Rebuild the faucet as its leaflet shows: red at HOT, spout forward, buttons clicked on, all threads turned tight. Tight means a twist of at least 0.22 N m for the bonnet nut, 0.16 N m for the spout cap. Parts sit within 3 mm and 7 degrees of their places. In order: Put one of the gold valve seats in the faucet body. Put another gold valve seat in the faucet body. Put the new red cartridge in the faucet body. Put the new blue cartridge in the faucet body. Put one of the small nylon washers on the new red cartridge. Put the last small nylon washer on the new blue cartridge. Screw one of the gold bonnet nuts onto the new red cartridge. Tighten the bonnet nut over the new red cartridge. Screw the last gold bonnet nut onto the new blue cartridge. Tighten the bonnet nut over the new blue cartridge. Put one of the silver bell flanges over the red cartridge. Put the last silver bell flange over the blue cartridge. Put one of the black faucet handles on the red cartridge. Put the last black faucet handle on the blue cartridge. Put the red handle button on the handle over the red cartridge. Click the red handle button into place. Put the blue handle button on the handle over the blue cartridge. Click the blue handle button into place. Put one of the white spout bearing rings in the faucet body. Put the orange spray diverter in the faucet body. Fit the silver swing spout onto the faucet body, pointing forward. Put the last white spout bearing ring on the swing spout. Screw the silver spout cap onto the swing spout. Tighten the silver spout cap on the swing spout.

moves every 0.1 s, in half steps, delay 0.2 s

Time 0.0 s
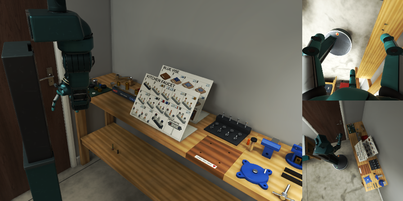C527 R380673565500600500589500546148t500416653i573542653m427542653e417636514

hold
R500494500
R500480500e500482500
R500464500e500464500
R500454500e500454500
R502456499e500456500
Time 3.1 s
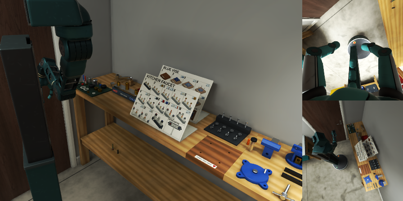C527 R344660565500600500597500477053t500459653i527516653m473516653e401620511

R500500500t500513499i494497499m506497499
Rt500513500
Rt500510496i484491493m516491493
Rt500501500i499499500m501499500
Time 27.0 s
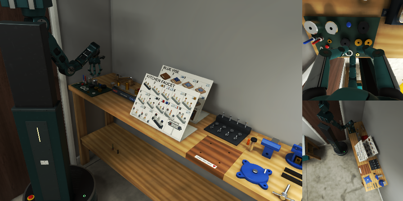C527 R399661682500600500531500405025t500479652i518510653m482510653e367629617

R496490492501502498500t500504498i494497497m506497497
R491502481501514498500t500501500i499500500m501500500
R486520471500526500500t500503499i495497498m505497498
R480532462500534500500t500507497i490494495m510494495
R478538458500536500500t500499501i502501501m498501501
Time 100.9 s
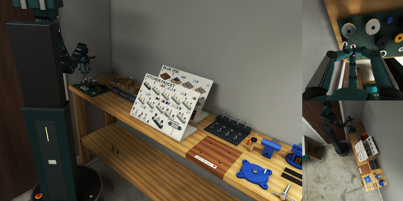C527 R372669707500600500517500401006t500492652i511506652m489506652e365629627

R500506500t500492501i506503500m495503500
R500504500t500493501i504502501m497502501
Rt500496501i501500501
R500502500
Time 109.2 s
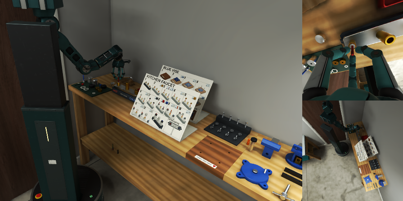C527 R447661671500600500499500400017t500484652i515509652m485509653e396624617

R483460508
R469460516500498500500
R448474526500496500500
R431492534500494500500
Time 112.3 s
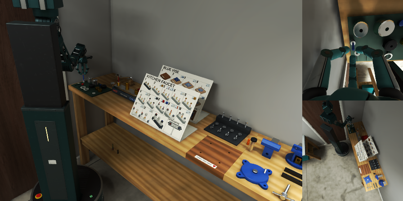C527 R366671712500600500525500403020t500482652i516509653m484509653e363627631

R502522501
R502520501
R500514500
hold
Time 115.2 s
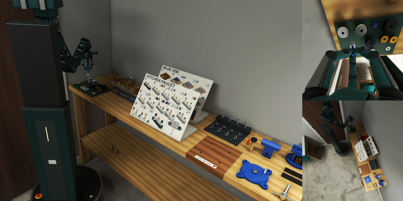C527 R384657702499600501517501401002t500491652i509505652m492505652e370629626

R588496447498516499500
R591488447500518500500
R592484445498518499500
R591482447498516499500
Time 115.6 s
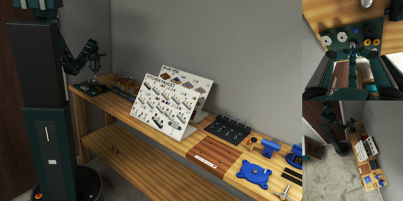C527 R402657691500600500506500400002t500491652i509505652m492505652e376630621

R589482446498516499500
R586484444500516500500
R585482441500518500500
R584482442498516499500
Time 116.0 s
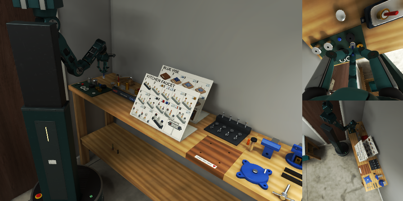C527 R421653679500600500494500400002t500491652i509505652m492505652e384629617

R582484446498514499500
R578484448500514500500
R577484450500514500500
R583482449499514497500
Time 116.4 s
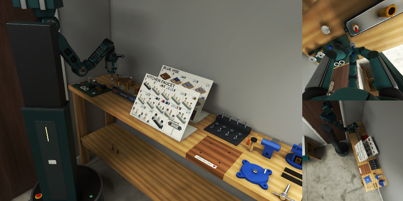C527 R439649667500600500482500402002t500491652i509505652m492505652e393627615

R588482445499514497500
R592482442500514500500
R592484442500512500500
R592486442498512499500
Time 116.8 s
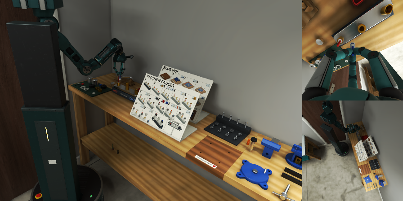C527 R456646656500600500472500404002t500491652i509505652m492505652e403622611

R589488443498510499500
R580494449500510500500
R569504456501508498500
R548528469
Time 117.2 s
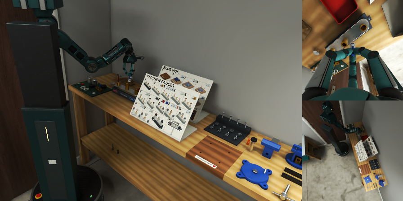C527 R476643643499600500464499407002t500491652i509505652m492505652e415614607

R528548482499502497500
R510550495
R501538498
R497520501
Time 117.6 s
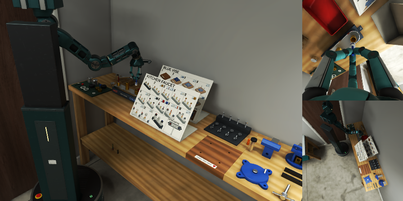C527 R485650638500600500461500408002t500491652i509505652m492505652e417613605

hold
hold
hold
R500508500
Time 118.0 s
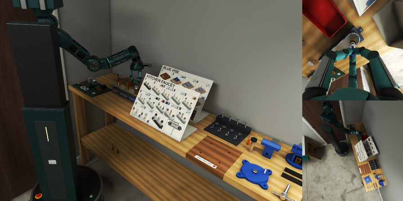C527 R485654638500600500461500408002t500491652i509505652m492505652e416614605

R501514498
R499516497
R498516499
R500520500
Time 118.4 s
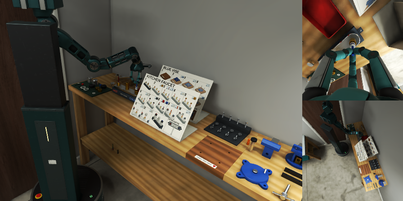C527 R485656637500600500461500408002t500491652i509505652m492505652e416614604

R500524500
R500522500
R500516500
R500508500
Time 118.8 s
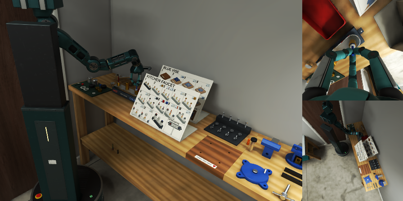C527 R485661637500600500461500408002t500491652i509505652m492505652e415615604

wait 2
Rt500510495i485492491m514493492
Rt500503498i495497497m505498497
Rt500499500i501500500m499500500
Rt500499500i501501500
Rt500498500i501501500m499501500
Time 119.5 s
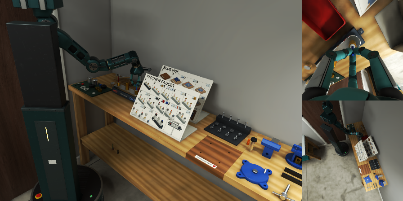C527 R485662637500600500461500408006t500489652i510506653m490505653e415615604

Rt500498500i502501500m498501500
Rt500495500i504502500m495503500
hold
hold
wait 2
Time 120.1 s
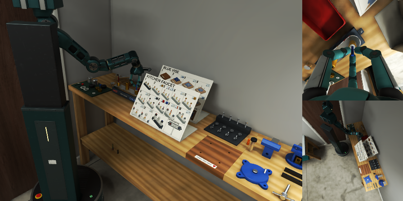C527 R485662637500600500461500408015t500484652i514508652m486508652e415615604

hold
R500486500
R500470500
R500444500
R497428501
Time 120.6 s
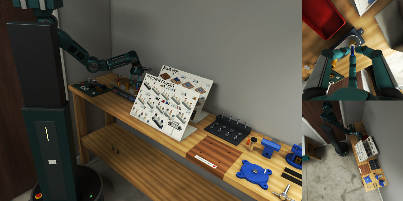C527 R485660637500600500461500408016t500484652i514508653m485508653e415615604

R494426501
R489438502t500497501i503502500m498501500
R472466506499498502500t500492501i507504500m494504500
R452492512499496502500t500492500
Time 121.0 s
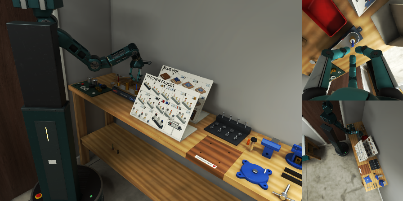C527 R484646637501600500461500408017t500484652i514508653m485508653e418612605

R426516519499494502500
R409528523500494500500
R403538526502492501500
R403542526502490501500
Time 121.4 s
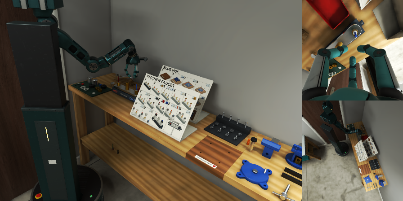C527 R473645640500600500464500407031t500476652i521512653m480512653e408620606

R407544533499488502500
R413546539499486502500
R414546542500484500500
R410546537500484500500
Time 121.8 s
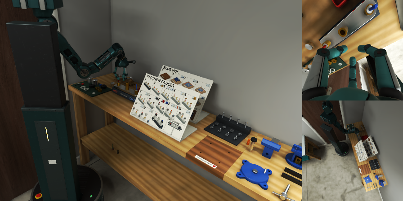C527 R452654647500600500471500404032t500475652i521512653m479512653e393629606

R407544531500484500500
R406544525502484501500
R404546519502482501500
R405546515501482503500
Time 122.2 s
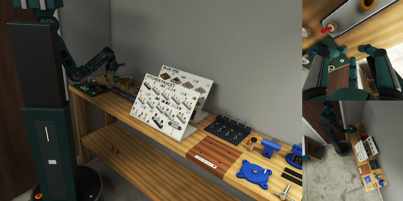C527 R433663654501600499483500401032t500475652i521512653m479512653e379635603

R404546512499480502500
R406546509500480500500
R416544505502482501500
R430540502502484501500
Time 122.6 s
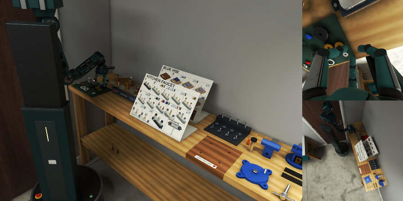C527 R413673657500600499497499400032t500475652i521512653m479512653e366638596

R454534501
R478530500500496500500
R494522501
R500514500
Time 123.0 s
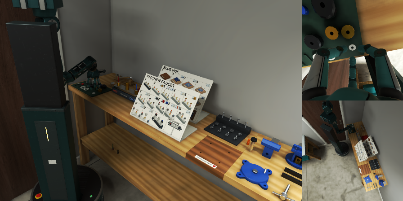C527 R400681658501600500506500400032t500475652i521512653m479512653e360638590

R500506500
R500504500
hold
hold
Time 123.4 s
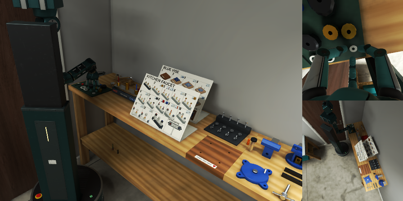C527 R400684658500600500506500400032t500475652i521512653m479512653e359638590

hold
R501512498
R500522496
R499524494
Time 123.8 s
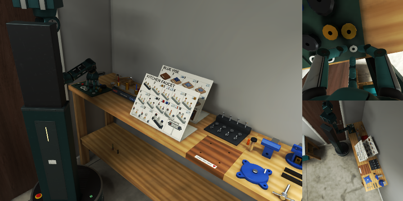C527 R400685658500600500506500400032t500475652i521512653m479512653e359638590

R499518497
R500510500
hold
hold
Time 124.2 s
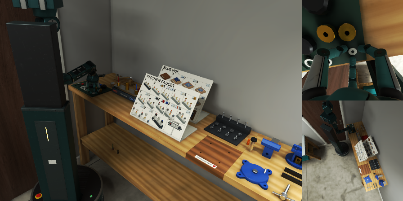C527 R400688657500600500506500400032t500475652i521512652m479512652e359638589

Rt500504500i496497500m504498500
hold
Rt500504500
Rt500504500i496497500m504498500
Rt500504500i496498500m504498500
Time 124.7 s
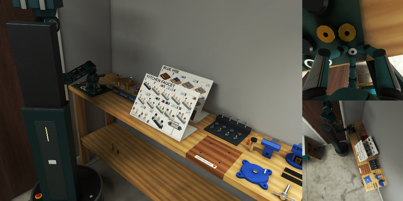C527 R400689657501600500506500400025t500479652i518510652m482510652e359638589

Rt500504500i496498500m504498500
Rt500504500i496498500m504498500
Rt500504500i496498500m504498500
Rt500504500i496498500m504498500
